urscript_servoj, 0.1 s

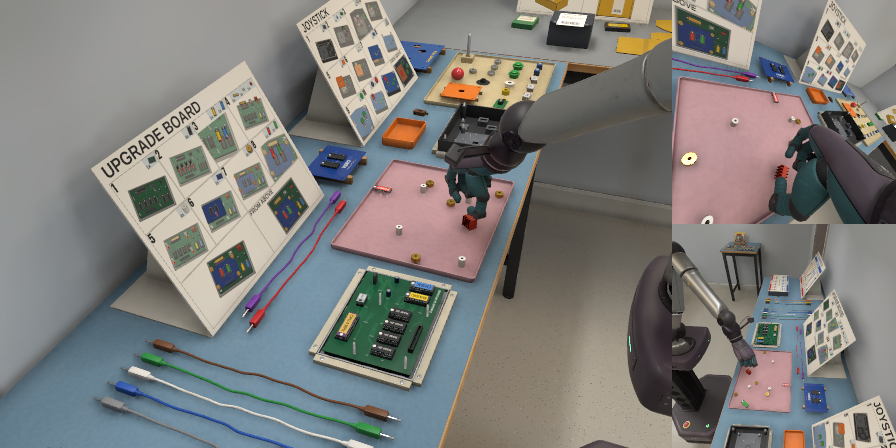R joints -63 25 -80 125 13 19 25, 448 -97 55, -1 1 -100, 70 -71 -1, 17, tips 17 24 106, 17 69 108, 6 43 74, -10 41 66, -21 39 59. Torso joints 596. Base. Camera 275 859 693, 33 -75 -57, -92 -39 -3
servoj([-1.1080, 0.4378, -1.4008, 2.1904, 0.2276, 0.3375, 0.4445])
rq_move(210)
set_thumb([0.017, 0.024, 0.106])
set_index([0.017, 0.069, 0.108])
set_middle([0.006, 0.043, 0.074])
set_ring([-0.010, 0.041, 0.066])
set_little([-0.021, 0.039, 0.059])
set_torso([0.596])
set_base([0.000, 0.000, 0.0000])

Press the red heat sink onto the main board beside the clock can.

servoj([-0.8783, 0.3445, -1.2159, 2.2489, 0.2113, 0.1831, 0.3008])
rq_move(208)
set_middle([0.006, 0.044, 0.074])
set_base([0.000, 0.000, 0.0002])
